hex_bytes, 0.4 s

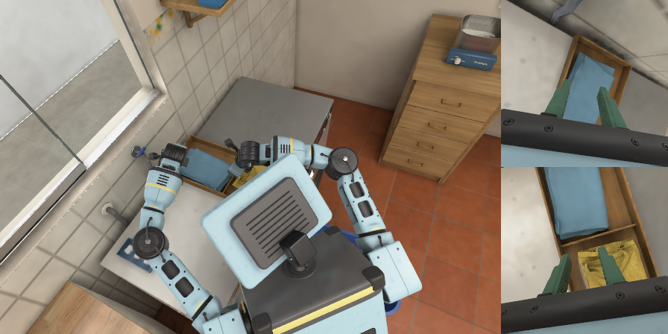R -160 1007 700, -38 87 31, 52 -7 85, 42. L -396 991 735, -26 85 46, 31 -38 87, 42. Base. Camera 2023, -8 82 57, 100 10 0

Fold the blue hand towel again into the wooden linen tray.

5B097A6D27DD7A48A18BC76566D68181A7A87108CA800800800
